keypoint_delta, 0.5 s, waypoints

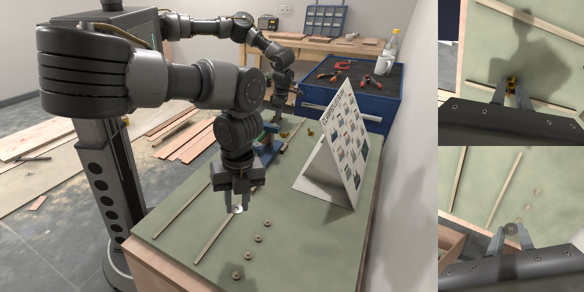R 33 441 426, 1 100 0, 99 0 16, 28. L 278 565 1123, -1 100 0, -45 0 -89, 20. Base. Camera 600, -1 54 84, 100 2 0

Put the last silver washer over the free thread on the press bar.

R508432691528499496469499504 L500500500509500518491500483 B500500500
